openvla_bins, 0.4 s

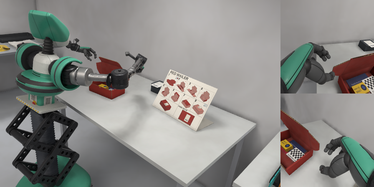R -60 -145 1826, -42 72 56, 27 -49 83, 40, tips 15 19 124, 24 74 125, 6 74 125, -10 40 66, -21 39 59. L -398 -296 2075, 57 81 11, -58 50 -65, 40, tips 15 -20 124, 24 -74 125, 6 -75 125, -10 -40 66, -22 -39 60. Base. Camera 858, 6 -91 -42

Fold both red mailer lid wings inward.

124 109 152 153 157 170 108 128 128 128 128 128 128 128 128 128 128 128 128 128 128 128 128 128 128 128 128 128 106 128 128 128 128 128 128 128 128 128 128 128 128 128 128 128 128 128 128
